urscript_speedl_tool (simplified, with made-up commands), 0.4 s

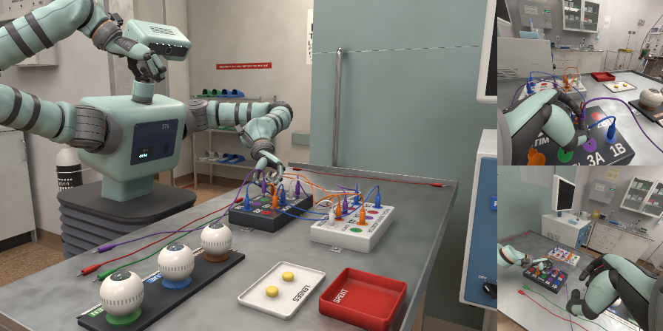R -208 3 870, 27 87 42, 85 0 -53, 10, tips 14 23 90, 15 56 91, 5 36 63. L 34 254 920, -37 68 -64, -86 1 51, 1, tips 14 -30 91, 16 -49 92, 6 -38 52. Base. Camera 1194, 0 21 98, 100 0 0

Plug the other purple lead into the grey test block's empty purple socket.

right: speedl(in_tool([0.000, 0.000, 0.000, 0.00, 0.00, 0.00]), a=5)
right: rq_move(223)
right: set_thumb([0.000, 0.000, 0.000])
right: set_index([0.000, 0.000, 0.000])
right: set_middle([0.000, 0.000, 0.000])
left: speedl(in_tool([-0.003, 0.034, 0.039, 0.02, -0.03, 0.02]), a=5)
left: rq_move(255)
left: set_thumb([0.000, 0.000, 0.000])
left: set_index([0.000, 0.000, 0.000])
left: set_middle([0.000, 0.000, 0.000])
set_base([0.000, 0.000, 0.000])
